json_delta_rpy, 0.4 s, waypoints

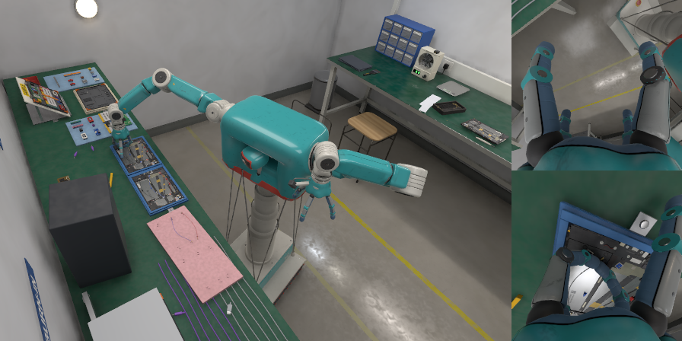R 271 -740 16, 1 0 -100, -75 67 -1, 0, tips 0 -4 111, 94 0 111, 0 5 111, -91 0 113. L 271 341 339, 0 0 -100, 0 -100 0, 126, tips 0 73 123, 73 0 123, 0 -73 123, -73 0 123. Base. Camera 1041 604 1181, -62 -41 -67, -60 80 7

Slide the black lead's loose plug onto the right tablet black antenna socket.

{"right": {"position": {"x": 0.3, "y": 0.1, "z": 0.9}, "thumb": {"thumb_x": 0.0, "thumb_y": 3.9, "thumb_z": -2.8}, "index": {"index_x": -8.1, "index_y": 0.0, "index_z": 6.1}, "middle": {"middle_x": 0.0, "middle_y": -6.0, "middle_z": -3.8}, "ring": {"ring_x": 5.6, "ring_y": 0.0, "ring_z": 3.7}}, "left": {"position": {"x": 0.3, "y": -0.2, "z": 0.1}}}
